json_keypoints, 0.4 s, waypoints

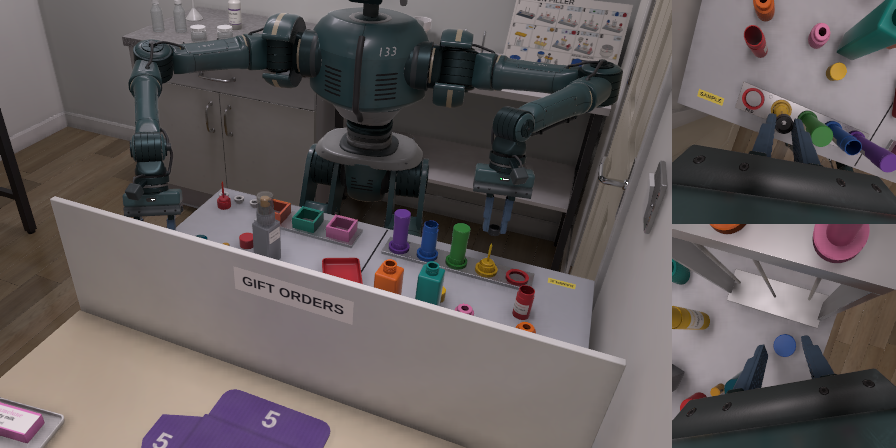R 587 -320 52, 35 14 -93, 36 -93 0, 48. L 417 351 124, 21 1 -98, 2 -100 0, 23. Base. Camera 1479 262 795, -81 -18 -56, -24 97 3
{"right": {"points": [545.2, -336.3, 163.1, 575.3, -288.1, 52.0, 599.6, -351.7, 51.9]}, "left": {"points": [392.4, 350.6, 241.7, 417.8, 329.7, 124.4, 417.0, 372.8, 124.4]}, "base": [0.0, 0.0, 0.000]}

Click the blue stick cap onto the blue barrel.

{"right": {"points": [545.3, -336.3, 162.2, 575.3, -288.1, 51.1, 599.6, -351.8, 51.0]}, "left": {"points": [391.3, 351.5, 224.1, 416.6, 334.8, 106.8, 416.0, 369.3, 106.8]}, "base": [0.0, 0.1, 0.000]}
